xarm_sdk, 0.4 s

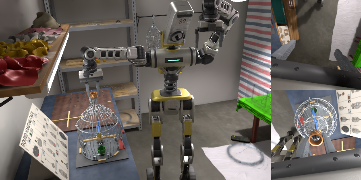R 494 -464 343, 0 0 -100, 21 -98 0, 36. L 378 135 532, 0 0 -100, 0 100 0, 110. Base. Camera 1556 -231 791, -92 -2 -38, 0 100 -6
right.set_servo_cartesian([494.1, -464.5, 343.2, 180.0, 0.0, 12.2])
right.set_gripper_position(280)
left.set_servo_cartesian([377.9, 135.3, 531.5, -180.0, 0.0, 180.0])
left.set_gripper_position(850)
base.move(0.0, 0.0, 0.0)

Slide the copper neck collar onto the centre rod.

right.set_servo_cartesian([494.4, -464.0, 320.7, 180.0, 0.0, 12.2])
right.set_gripper_position(258)
left.set_servo_cartesian([377.8, 135.4, 531.5, -180.0, 0.0, 180.0])
base.move(-0.1, 0.0, 0.0)
